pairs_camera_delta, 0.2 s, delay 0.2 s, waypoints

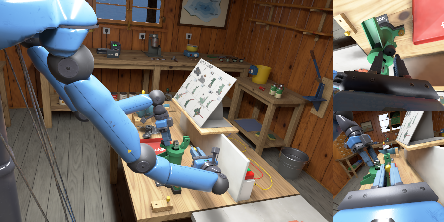R 127 177 1147, -29 -41 86, 95 -3 31, 16. L 7 145 1248, 23 91 34, 19 -38 91, 33. Base. Camera 1623, 11 -91 -40

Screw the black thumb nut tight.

R: position x=-1 y=-1 z=-2 rotation rx=+0.0 ry=+0.1 rz=+0.1 grip=-16 | L: position x=-22 y=-4 z=+3 rotation rx=-0.1 ry=+0.1 rz=-0.2 | base forward=+0 left=-1 turn_left=+0.0
